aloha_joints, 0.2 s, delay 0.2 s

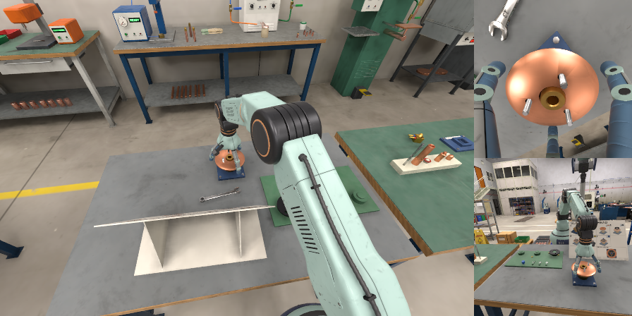R joints -11 51 63 -2 60 -6, 627 119 932, 1 -1 -100, 95 31 1, 142, tips 0 -80 147, 70 40 147, -70 40 147. Torso joints 299. Base. Camera 49 195 1551, 67 -13 -73, -18 -98 0
[-0.188, 0.882, 1.101, -0.032, 1.043, -0.108, 1.00, 0.000, -0.080, 0.147, 0.070, 0.040, 0.147, -0.070, 0.040, 0.147, 0.299, 0.000, 0.000, 0.000]

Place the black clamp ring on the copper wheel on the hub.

[-0.185, 0.762, 1.163, -0.033, 1.071, -0.113, 0.83, 0.000, -0.066, 0.147, 0.057, 0.033, 0.147, -0.058, 0.033, 0.147, 0.299, 0.000, 0.000, 0.000]
